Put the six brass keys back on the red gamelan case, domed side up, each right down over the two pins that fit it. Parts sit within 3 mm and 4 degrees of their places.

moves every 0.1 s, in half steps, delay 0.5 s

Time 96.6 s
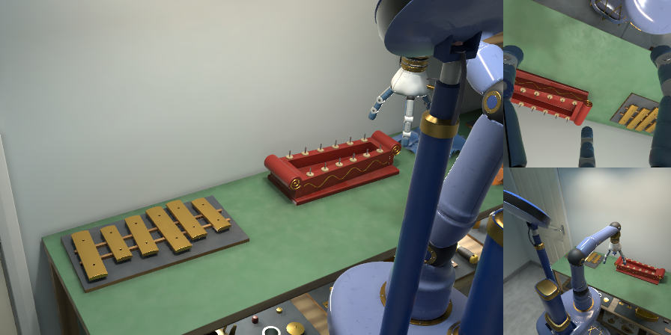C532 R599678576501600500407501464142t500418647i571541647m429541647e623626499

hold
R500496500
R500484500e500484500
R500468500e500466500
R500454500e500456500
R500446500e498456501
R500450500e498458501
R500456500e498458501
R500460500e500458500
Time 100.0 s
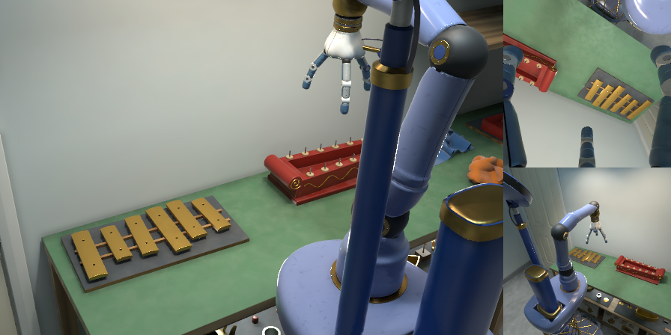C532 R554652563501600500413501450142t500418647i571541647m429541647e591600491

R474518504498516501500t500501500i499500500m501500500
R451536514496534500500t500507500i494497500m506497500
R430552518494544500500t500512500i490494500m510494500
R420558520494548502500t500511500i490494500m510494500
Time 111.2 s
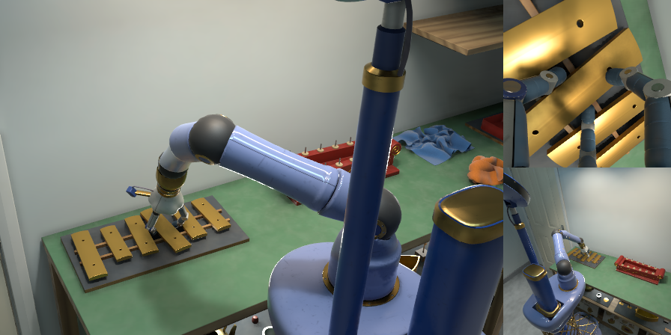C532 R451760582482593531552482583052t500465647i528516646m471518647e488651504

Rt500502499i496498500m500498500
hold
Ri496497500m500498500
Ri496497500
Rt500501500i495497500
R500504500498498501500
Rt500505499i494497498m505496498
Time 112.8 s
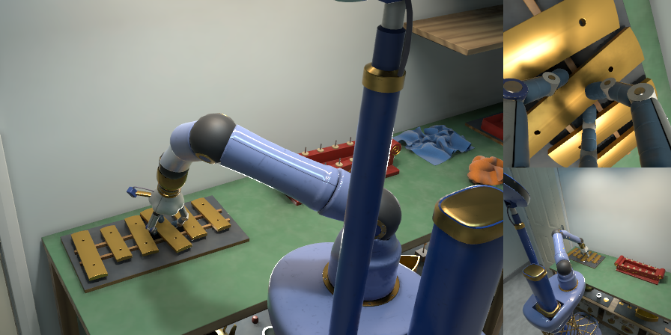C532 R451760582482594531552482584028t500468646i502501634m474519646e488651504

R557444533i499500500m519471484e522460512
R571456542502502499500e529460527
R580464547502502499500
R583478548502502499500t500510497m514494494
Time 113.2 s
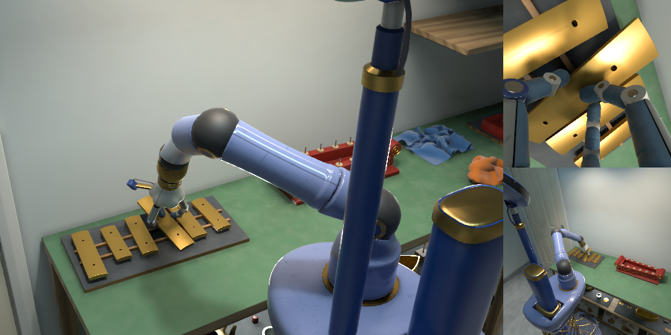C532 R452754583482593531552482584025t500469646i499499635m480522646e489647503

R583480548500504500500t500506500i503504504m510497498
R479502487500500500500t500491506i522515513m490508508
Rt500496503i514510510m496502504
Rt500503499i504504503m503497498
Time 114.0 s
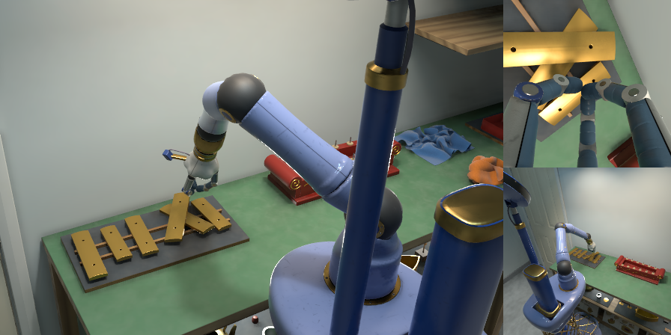C532 R469741593481593532553482583010t500483644i508504641m489507643e500633511

Rt500487505
hold
R498502496500502500500t500497501i503502501m497502501
R491510489501510497500t500493500i507504500m493504500
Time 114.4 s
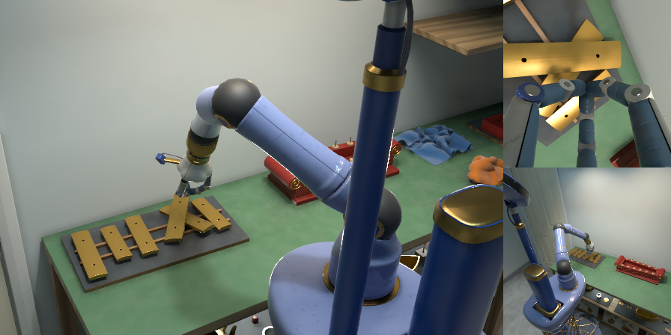C532 R468742593481593533553481582000t500490641i506503640m494503640e498634509

R482518477504520494500t500488500i511506500m489506500
R474522468506526493500t500485500i514508500m486508500
R473524466507530491500i510506500e450572421
R475526465508534488500
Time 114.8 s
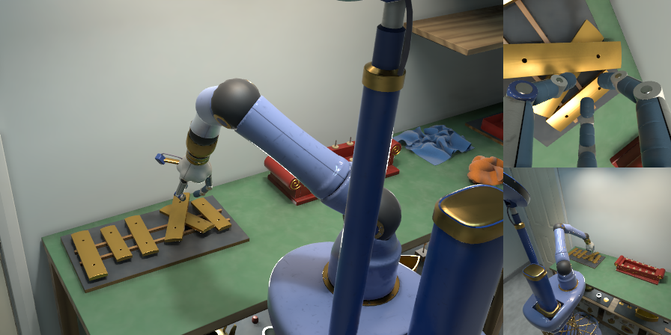C532 R468742593481593533553481582029t500477647i519511647m481511647e498634509

R473528466508536488500
R478528472506534489500
R486528482504532490500
R494526492505528491500
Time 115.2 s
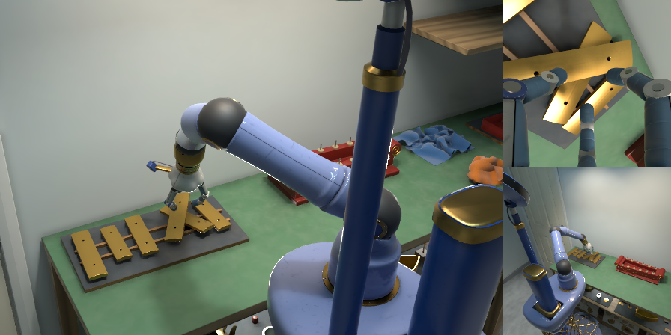C532 R464745588490592538565477573055t500464647i531518647m469518647e492641501

R501526497503524492500
R504524500
R504520500
R502516499
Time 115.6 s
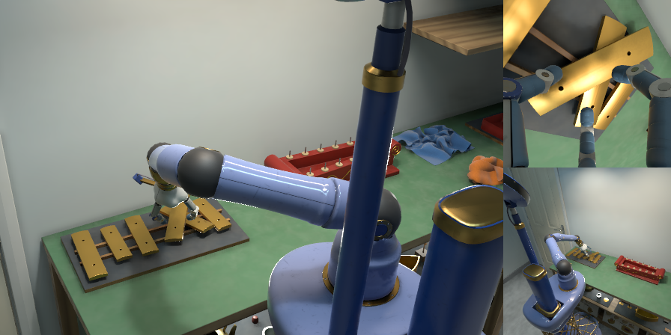C532 R460750582506591542577469556063t500460647i534520647m465520647e484659487

R503514501
hold
hold
hold
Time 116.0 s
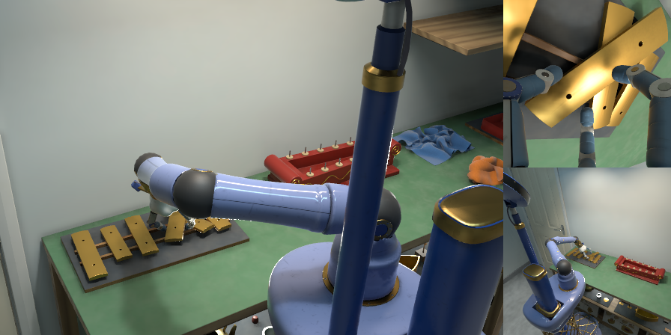C532 R460756581518589542583463542064t500460647i534520647m465520647e481670486

Rt500503500i497498500m503498500
Rt500505500i495497500m505497500
Rt500505500
R500500500t500501500i499499500m501499500
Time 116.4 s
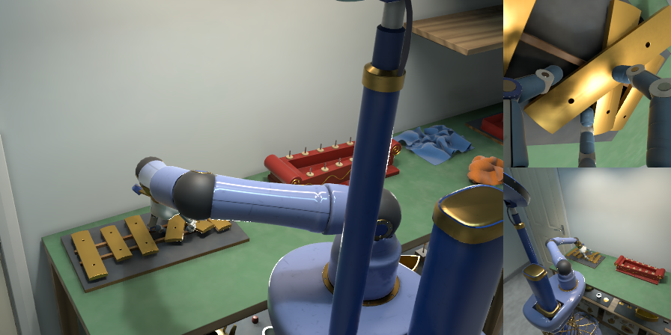C532 R461759581518589542583463542063t500461647i534520647m465520647e481671486

Rt500506498i493496498m507496498
Rt500512496i486492495m514492495
Rt500518494i480488491m521488491
Rt500523491i477486488m525484487
Rt500523491i483490492m525482486
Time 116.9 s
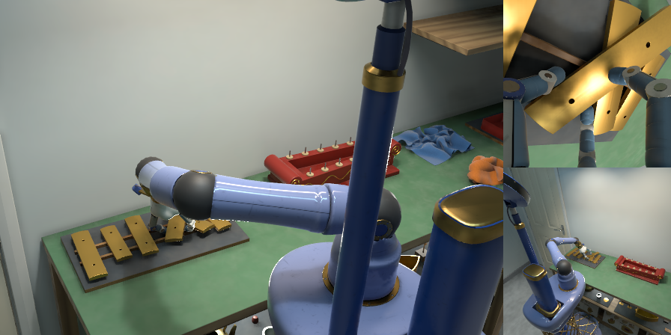C532 R461759581518589542583464542055t500464647i530518647m470517647e481671486

Rt500526490i490494498m528478484
Rt500526490i500500504m527475483
Ri502502505m527473482
Rt500525490m525472482
Rt500524490i503502505m523472483
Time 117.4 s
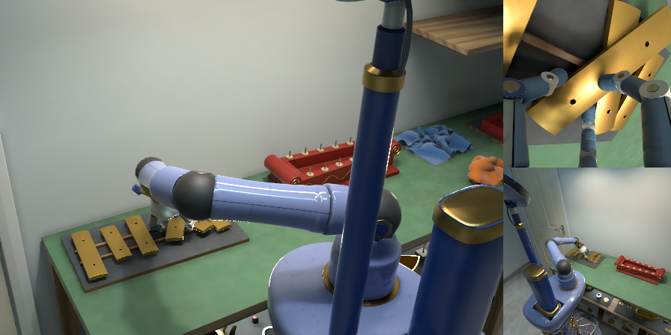C532 R461759581518589542583463542042t500467646i519511642m474518646e481671486

R503500501500500504500
R504500498498496510500i504504506m523470483
R504500494496492512500i505505506m522470482
R505500491495490515500i506506507m522469482
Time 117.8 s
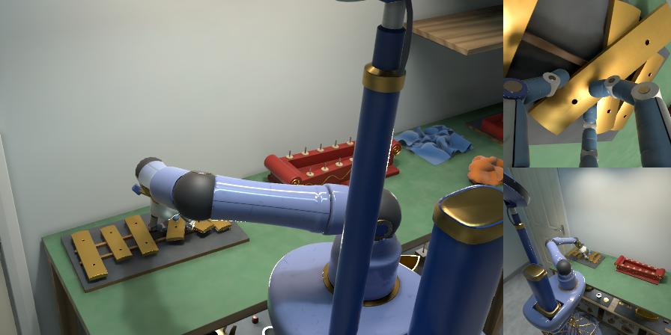C532 R461759581518589543583463542033t500469646i509505638m475519646e481671486

R505500485493486516500
R502500480493482516500t499525489i508507507m522468481
R501500476494478511500e516444513
R501500476494474507500
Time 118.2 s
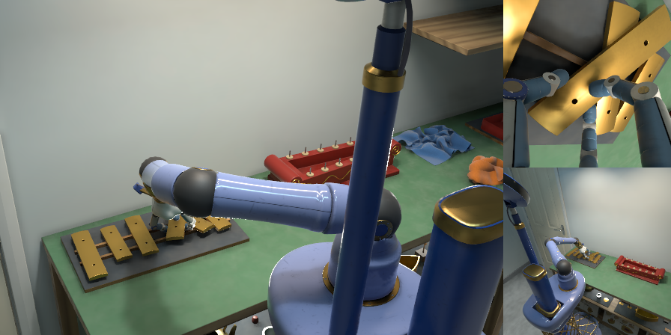C532 R461758581513589543584467544033t500468646i509505638m475519646e482669485

R500500478495472504500
R500500478496474502500
R498502479498474501500
R499504483498474501500t499526489i505504505
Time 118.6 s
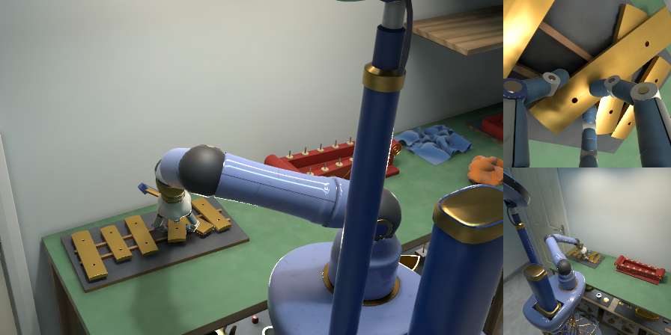C532 R461758578498591541581477554034t500469646i510506639m475519646e484658486

R501506487496474502500
R500508489496476502500
R499508492497482499500
R500506496497486499500
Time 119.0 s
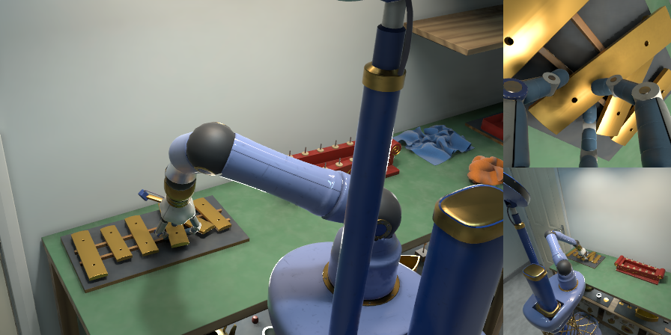C532 R461758573489591539569479569035t500468646i512508641m475519646e488648489

R501506497496490500500
R502506499t499520492i503502503m522478486
R502506499497498499500t500507498i501501501m507492497
Rt500499500i501500500m499500500
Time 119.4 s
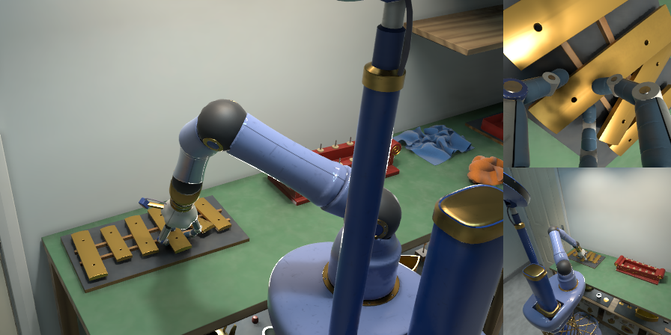C532 R460760570483591537557479580036t500468646i512508641m475518646e492640498

Rt500498500i501500500m499500500
Rt500498500i503500501m499500500
R502504499t500498500i503501501m499500500
Rt500495500i509504503m495501500
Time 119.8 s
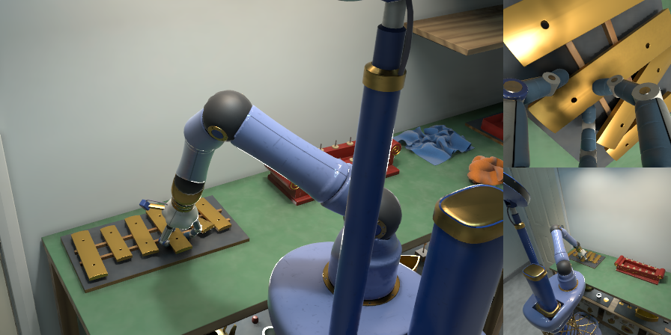C532 R460760570480592535551479584036t500468646i512509641m474518646e494638502

Rt500491500i521510505m492502500
Rt500494500i526512505m493501499
Rt500498500i525512504m497499500
R500500500i508504502
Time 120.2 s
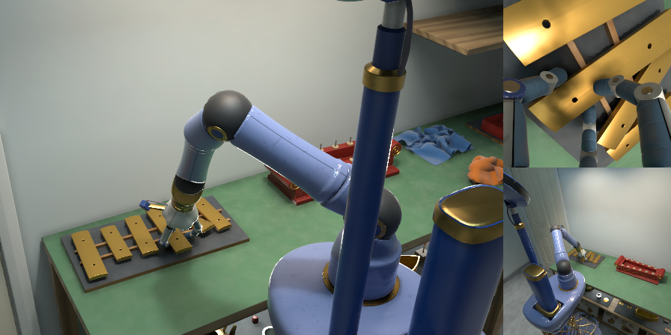C532 R460760569480592534550479584040t500466646i512510641m472520647e494638503

R500494500t500500501i499500501
R500484500t500503500i492496499m504497499
R500470500t500509498i487492497m511494497
R500460504498500501500t500499500i499499500m500501500
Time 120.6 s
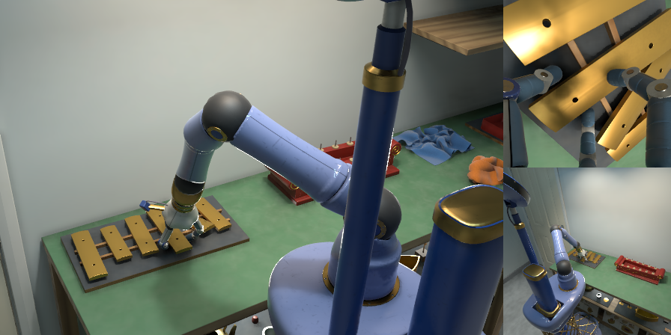C532 R460761569480592534550480584063t500460646i532519646m466521646e494638503

R492464516497498499500t500497501m497502501
R482474529497496499500t500495501
R475486539497496499500
R474494543497496499500e482532514
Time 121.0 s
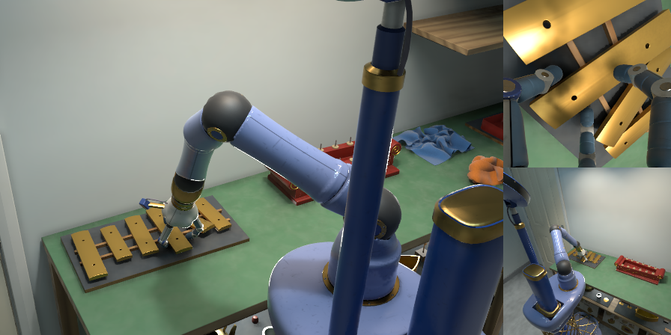C532 R460758569480592534550480584062t500461646i534520646m467519646e494637501

R476498540497498499500
R479500533497498499500
R489500520
R497500508
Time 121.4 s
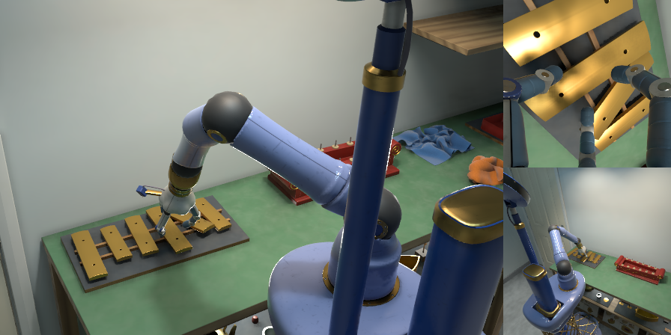C532 R458752574480593532549481585062t500460647i534520647m467520646e494636499

hold
hold
hold
hold
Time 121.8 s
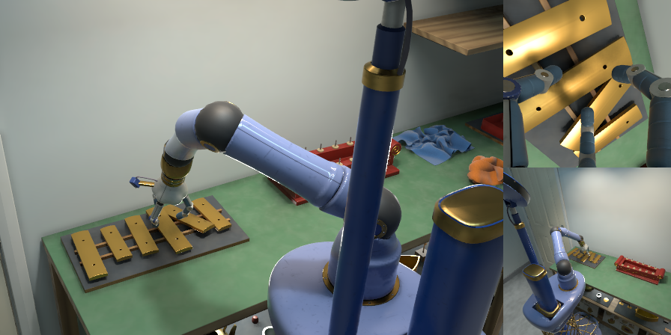C532 R453751581481594530547482586063t500460646i534520647m466520647e491643502

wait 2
R500514504500504500500t500502500i497498500m502498500
R500528506500508500500t500506499i493496498m507496498
R500532506500508500500t500502500i498499500m502498500
R501530502500506500500t500499500i501501500m499501500
R500524500
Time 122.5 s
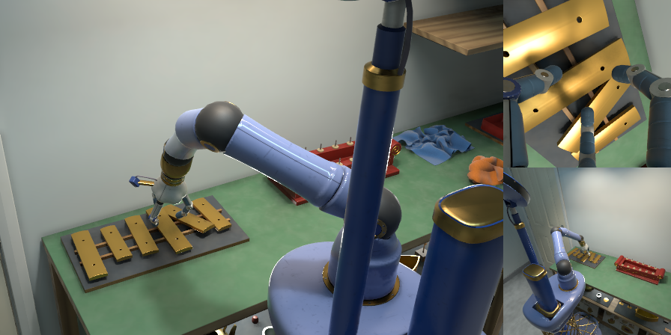C532 R453752582480593530547482587063t500460646i534520647m466520647e491644503

R500520500t500502500i498499500m502499500
R500510500t500504500i496498500
R503506501m499500500
Rt500499500i500500501m500500501
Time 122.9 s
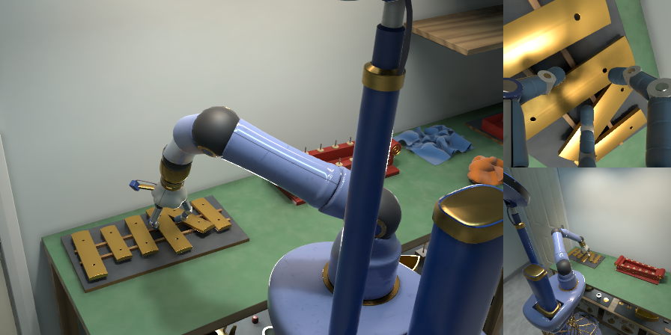C532 R453756583482594530550482585054t500464646i530517646m470517646e489647504

Rt500508498i490494497m511494497
Rt500518494i479488491m522487491
Rt500524491i471484485m529483485
Ri477487489m526483486
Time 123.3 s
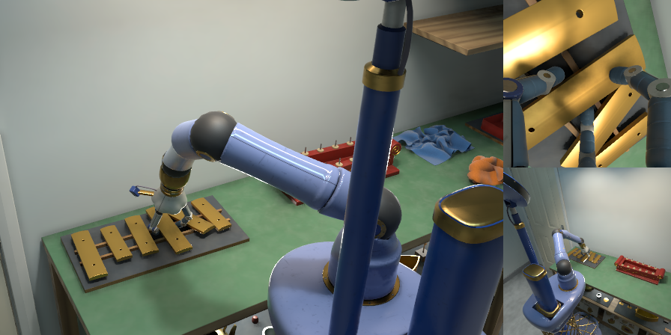C532 R453760583482594531551482584057t500463646i532518646m469518646e488650505

R501500502t500526489i490494497m527479484
R501498502500500500500t500526489i506503507m523475485
Rt500525490i511506509m522473485
R502498504t500524491i512506509m522472484
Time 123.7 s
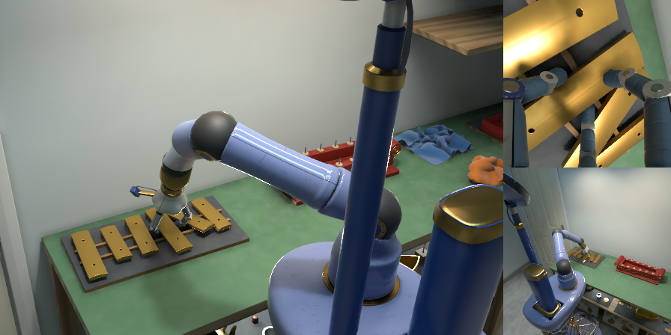C532 R453760583482593531552482584047t500466646i525515645m473517646e488650505

Ri512506509m522470483
R502496504i511507509m521469482
R501492502t499525490m521468482
R501486502
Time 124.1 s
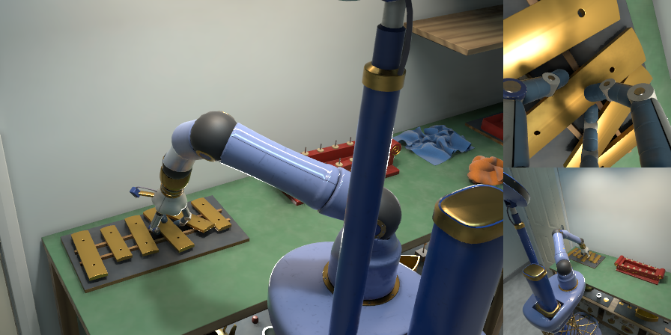C532 R453761582482593531552483584029t500469645i504503635m477520645e488650505

R501480502
R502474499
R501474497t499527489i502501501m521470482
R501476497t499527489i500499500m522470482
